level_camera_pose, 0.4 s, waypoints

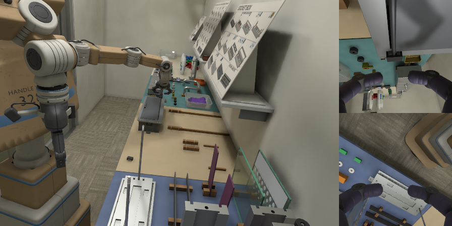R -220 345 451, 0 100 -1, -49 1 87, 33, tips 0 -25 130, 0 24 131. L 7 520 1495, -4 73 68, -100 -4 -1, 33, tips 0 25 130, 0 -25 131. Base. Camera 627, 5 40 91, 99 -12 0
R445586363500600499451501587033t500500500i500500500 L502630624496573568400496499033t500500500i500500500 B500500500

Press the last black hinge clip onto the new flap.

L513630607517582554407495536037t500502500i500498500
